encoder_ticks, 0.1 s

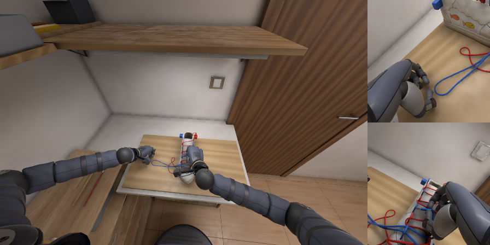R joints 28 26 -72 111 -22 -64 84, 484 16 963, 38 27 -88, 91 5 41, 0, tips 17 36 106, 19 53 108, 7 44 67, -10 41 59, -22 41 53. L joints 42 59 -80 105 28 -36 57, 485 230 887, -2 -10 -99, -97 25 0, 5, tips 17 -32 106, 18 -61 108, 7 -43 74, -10 -40 66, -21 -39 59. Torso joints 846. Base. Camera 132 7 1561, 71 6 -70, 8 -100 0
2365,2342,1227,3315,1795,1320,3007,0,17,36,106,19,53,108,7,44,67,-10,41,59,-22,41,53,2529,2716,1140,3239,2370,1633,2694,5,17,-32,106,18,-61,108,7,-43,74,-10,-40,66,-21,-39,59,846,0,0,2048

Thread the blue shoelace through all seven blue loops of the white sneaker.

2365,2342,1227,3315,1795,1320,3007,0,17,39,104,19,51,107,7,45,67,-11,42,59,-21,41,53,2534,2727,1155,3263,2401,1636,2710,5,17,-33,107,18,-61,108,7,-43,74,-10,-40,66,-21,-40,59,846,0,0,2048
